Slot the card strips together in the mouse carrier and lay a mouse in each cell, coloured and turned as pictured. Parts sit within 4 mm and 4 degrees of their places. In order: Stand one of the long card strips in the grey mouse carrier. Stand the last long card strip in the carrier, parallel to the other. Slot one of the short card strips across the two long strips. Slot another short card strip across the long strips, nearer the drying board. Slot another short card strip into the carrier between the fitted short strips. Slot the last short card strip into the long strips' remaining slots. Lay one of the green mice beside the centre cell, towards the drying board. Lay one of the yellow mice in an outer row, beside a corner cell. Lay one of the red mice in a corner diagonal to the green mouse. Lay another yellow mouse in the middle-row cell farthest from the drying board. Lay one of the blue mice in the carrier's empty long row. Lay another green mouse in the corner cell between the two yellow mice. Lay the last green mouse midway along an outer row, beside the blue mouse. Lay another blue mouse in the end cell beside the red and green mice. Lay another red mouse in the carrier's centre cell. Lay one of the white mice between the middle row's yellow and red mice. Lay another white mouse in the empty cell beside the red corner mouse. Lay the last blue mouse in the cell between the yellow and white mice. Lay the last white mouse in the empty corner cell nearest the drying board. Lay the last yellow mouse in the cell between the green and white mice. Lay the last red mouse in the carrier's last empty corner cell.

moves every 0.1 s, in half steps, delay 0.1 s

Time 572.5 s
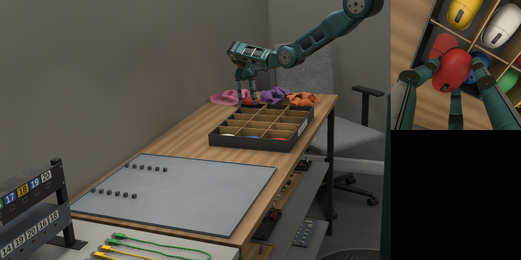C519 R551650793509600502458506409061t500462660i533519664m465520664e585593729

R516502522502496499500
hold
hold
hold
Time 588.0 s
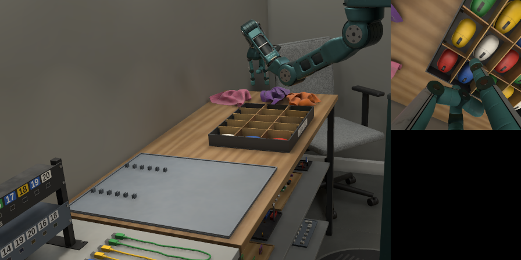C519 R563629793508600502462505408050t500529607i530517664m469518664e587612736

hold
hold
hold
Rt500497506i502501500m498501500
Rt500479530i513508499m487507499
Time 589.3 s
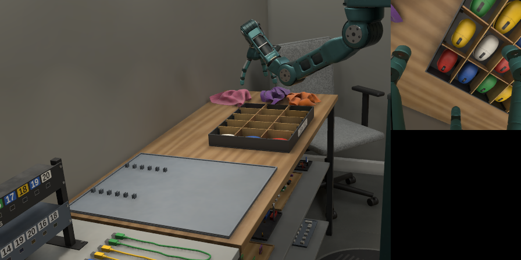C519 R563629793508600502462505408148t500417653i572542653m427542653e587612736

Rt500499500
hold
Rt500501500
hold
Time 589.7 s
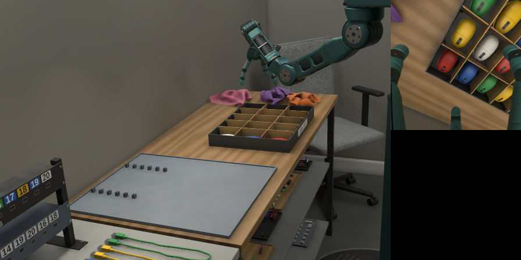C519 R563629793508600502462505408148t500415653i573542652m427542653e587612736

hold
hold
hold
hold
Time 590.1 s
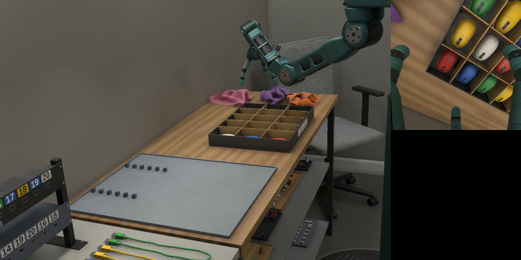C519 R563629793508600502462505408148t500416653i573542652m427542653e587612736

hold
hold
hold
hold
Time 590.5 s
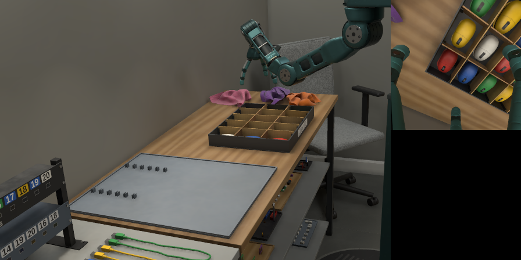C519 R563629793508600502462505408148t500416653i573542652m427542653e587612736

done
